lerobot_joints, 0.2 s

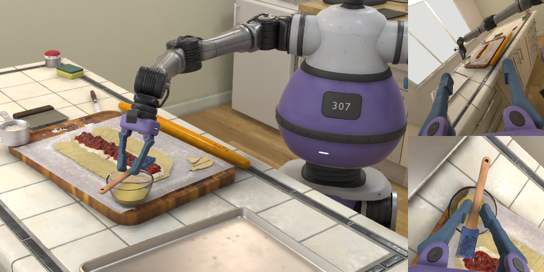R joints 85 39 -76 44 -110 66 21, 739 -477 119, 49 -13 -86, -26 -97 0, 17. L joints 25 41 -1 122 117 -68 126, 409 168 283, 13 -99 -7, -95 -10 -29, 100. Torso joints 272. Camera 2016 -8 797, -89 -20 -40, -23 97 2
{"right_j1.pos": 85.2, "right_j2.pos": 39.2, "right_j3.pos": -76.2, "right_j4.pos": 44.3, "right_j5.pos": -110.5, "right_j6.pos": 66.4, "right_j7.pos": 20.8, "right_grip.pos": 17, "left_j1.pos": 25.2, "left_j2.pos": 40.8, "left_j3.pos": -0.6, "left_j4.pos": 121.6, "left_j5.pos": 117.3, "left_j6.pos": -68.2, "left_j7.pos": 126.3, "left_grip.pos": 100, "t1.pos": 271.6}

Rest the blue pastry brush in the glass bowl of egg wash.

{"right_j1.pos": 84.3, "right_j2.pos": 39.3, "right_j3.pos": -76.2, "right_j4.pos": 44.4, "right_j5.pos": -110.6, "right_j6.pos": 65.4, "right_j7.pos": 21.1, "right_grip.pos": 37, "left_j1.pos": 25.2, "left_j2.pos": 40.8, "left_j3.pos": -0.6, "left_j4.pos": 121.6, "left_j5.pos": 117.4, "left_j6.pos": -68.2, "left_j7.pos": 126.3, "left_grip.pos": 100, "t1.pos": 271.7}
